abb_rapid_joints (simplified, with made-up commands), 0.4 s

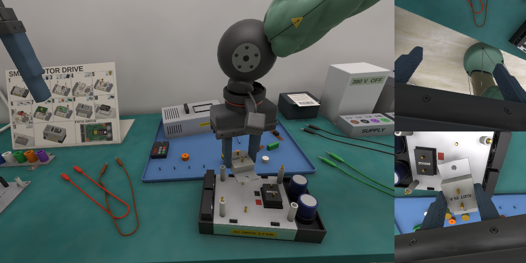R joints 147 7 -129 114 -37 54 65, 575 109 984, 0 0 -100, -4 100 0, 42. L joints 2 123 22 116 130 -95 33, 531 446 1183, 0 0 -100, 0 -100 0, 110. Torso joints 475. Camera 278 228 1251, 84 -10 -53, -16 -98 -7
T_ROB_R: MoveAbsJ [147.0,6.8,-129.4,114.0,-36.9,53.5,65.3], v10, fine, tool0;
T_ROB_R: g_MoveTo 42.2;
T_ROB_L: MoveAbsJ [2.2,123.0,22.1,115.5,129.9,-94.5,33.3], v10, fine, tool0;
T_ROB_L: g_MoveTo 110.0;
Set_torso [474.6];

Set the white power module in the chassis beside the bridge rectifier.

T_ROB_R: MoveAbsJ [147.9,4.0,-131.9,118.4,-36.5,47.0,84.9], v150, fine, tool0;
T_ROB_R: g_MoveTo 32.3;
T_ROB_L: MoveAbsJ [2.1,123.1,22.1,115.5,129.9,-94.4,33.2], v10, fine, tool0;
